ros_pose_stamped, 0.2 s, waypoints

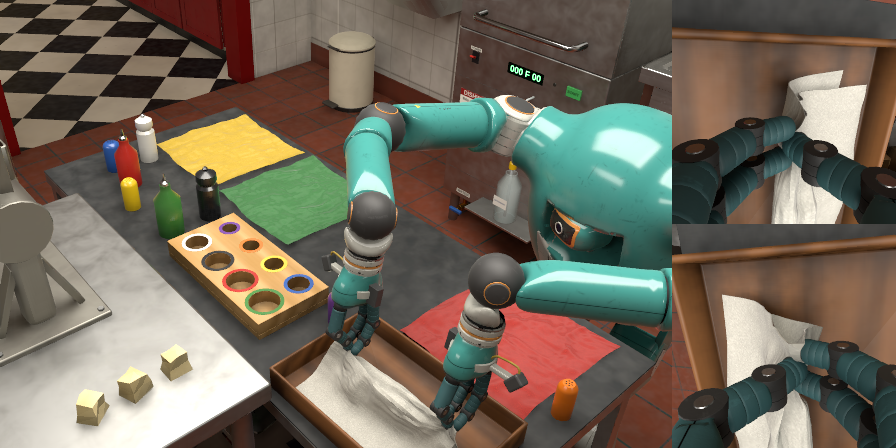R 667 -95 82, 21 0 -98, -98 0 -21, 0, tips 0 6 141, 12 15 144, -12 12 146. L 651 114 82, 22 -1 -98, 98 1 22, 0, tips 0 8 144, 12 -1 144, -12 -2 146. Base. Camera 1233 515 902, -55 -61 -57, -75 66 0
right_pose: {position: {x: 0.6671, y: -0.0946, z: 0.0824}, orientation: {x: -0.704, y: 0.702, z: -0.074, w: 0.077}}
right_gripper: {position: 0.0000}
right_thumb: {thumb_x: 0.0000, thumb_y: 0.0057, thumb_z: 0.1408}
right_index: {index_x: 0.0115, index_y: 0.0150, index_z: 0.1439}
right_middle: {middle_x: -0.0115, middle_y: 0.0119, middle_z: 0.1463}
left_pose: {position: {x: 0.6508, y: 0.1145, z: 0.0821}, orientation: {x: 0.701, y: 0.704, z: 0.074, w: 0.081}}
left_gripper: {position: 0.0000}
left_thumb: {thumb_x: 0.0000, thumb_y: 0.0077, thumb_z: 0.1436}
left_index: {index_x: 0.0115, index_y: -0.0012, index_z: 0.1441}
left_middle: {middle_x: -0.0115, middle_y: -0.0015, middle_z: 0.1456}
base: {forward: 0.0000, left: 0.0000, turn_left: 0.000}

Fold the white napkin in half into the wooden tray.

right_pose: {position: {x: 0.6543, y: -0.0954, z: 0.0714}, orientation: {x: -0.705, y: 0.702, z: -0.072, w: 0.073}}
right_thumb: {thumb_x: 0.0000, thumb_y: 0.0245, thumb_z: 0.1269}
right_index: {index_x: 0.0115, index_y: 0.0010, index_z: 0.1379}
right_middle: {middle_x: -0.0115, middle_y: -0.0116, middle_z: 0.1350}
left_pose: {position: {x: 0.6393, y: 0.1154, z: 0.0707}, orientation: {x: 0.703, y: 0.704, z: 0.072, w: 0.075}}
left_gripper: {position: 0.0003}
left_thumb: {thumb_x: 0.0000, thumb_y: -0.0170, thumb_z: 0.1283}
left_index: {index_x: 0.0115, index_y: 0.0157, index_z: 0.1338}
left_middle: {middle_x: -0.0115, middle_y: 0.0189, middle_z: 0.1331}
